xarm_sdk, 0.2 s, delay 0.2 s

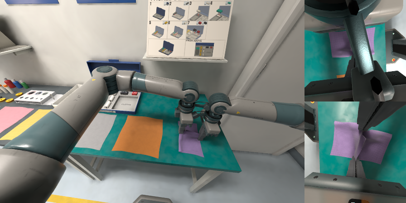R 481 -230 13, 0 0 -100, 100 0 0, 2. L 485 -115 57, -1 -5 -100, -100 0 1, 2. Base. Head 6 40. Camera 140 7 550, 76 8 -65, 11 -99 0
right.set_servo_cartesian([480.7, -229.8, 13.4, 180.0, 0.2, 89.9])
right.set_gripper_position(15)
left.set_servo_cartesian([485.4, -115.5, 57.1, 179.4, -2.9, -89.8])
left.set_gripper_position(11)
base.move(0.0, 0.0, 0.0)
head.move(6.1, 40.1)

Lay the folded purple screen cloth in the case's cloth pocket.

right.set_servo_cartesian([480.7, -230.8, 18.2, 180.0, 0.2, 89.9])
right.set_gripper_position(34)
left.set_servo_cartesian([485.4, -115.4, 57.1, 179.4, -2.9, -89.8])
left.set_gripper_position(8)
base.move(0.1, 0.1, 0.0)
head.move(6.0, 40.0)
